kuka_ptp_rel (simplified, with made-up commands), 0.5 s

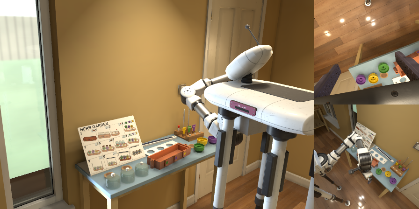R joints -11 111 59 111 57 109 69, 474 -288 400, 0 0 -100, 0 100 0, 110. Torso joints 681. Base. Camera -753 1031 900, 83 -49 -28, -50 -86 3

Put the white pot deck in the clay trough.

PTP_REL {A1 0.06, A2 0.10, A3 -0.04, A4 0.03, A5 -0.07, A6 -0.01, A7 -0.12}
SET_base({forward 74.0, left -89.9, turn_left 4.44})
